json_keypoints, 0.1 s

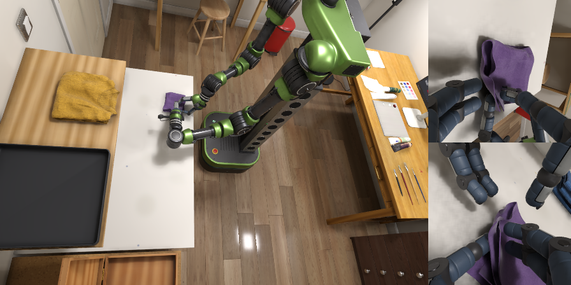R 507 121 829, 84 15 -51, 49 -60 63, 9, tips 0 -13 144, 12 13 145, -12 12 145. L 536 158 861, 0 -73 -68, -4 -68 73, 40, tips 0 29 146, 12 -28 147, -12 -28 146. Base. Camera 644 854 2041, -24 -40 -89, -97 3 25
{"right": {"points": [405.3, 102.4, 890.6, 499.5, 129.5, 819.8, 513.6, 112.3, 837.8], "thumb": [0.0, -13.0, 144.2], "index": [11.5, 13.0, 145.4], "middle": [-11.5, 12.4, 145.5]}, "left": {"points": [536.2, 245.9, 942.9, 534.7, 137.7, 883.0, 537.3, 178.4, 839.3], "thumb": [0.0, 29.1, 145.6], "index": [11.5, -27.8, 146.7], "middle": [-11.5, -27.7, 146.4]}, "base": [0.0, 0.0, 0.000]}

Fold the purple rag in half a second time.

{"right": {"points": [404.5, 103.3, 891.3, 496.8, 131.5, 817.8, 514.2, 112.0, 840.3], "thumb": [0.0, -16.5, 145.2], "index": [11.5, 15.8, 146.5], "middle": [-11.5, 15.2, 146.6]}, "left": {"points": [536.3, 246.0, 942.9, 534.8, 137.7, 883.1, 537.4, 178.6, 839.2], "thumb": [0.0, 29.3, 146.0], "index": [11.5, -28.1, 146.8], "middle": [-11.5, -27.5, 146.4]}, "base": [-0.1, -0.1, 0.000]}
